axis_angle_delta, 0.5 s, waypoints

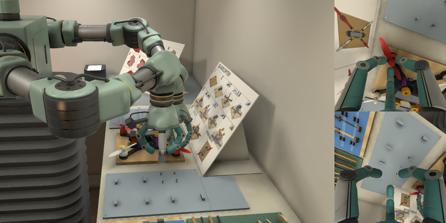R 453 -298 127, 0 0 -100, 6 100 0, 40, tips 0 -28 133, 24 14 133, -24 14 133. L 530 -82 51, 8 -2 -100, -66 -75 -4, 23, tips 0 22 147, 16 -9 147, -16 -9 147. Base. Camera 364 -1097 572, 12 92 -37, 99 -12 2

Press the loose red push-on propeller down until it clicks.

right position: 0.0 0.0 0.0; thumb: 0.0 0.0 0.0; index: 0.0 0.0 0.0; middle: 0.0 0.0 0.0
left position: -0.1 -0.1 1.4; rotation: 0.17 0.99 -0.03 1.1; gripper: 2.7; thumb: 0.0 0.0 0.0; index: 0.3 -0.2 0.0; middle: -0.2 -0.2 0.0
base: 0.0 0.0 0.0
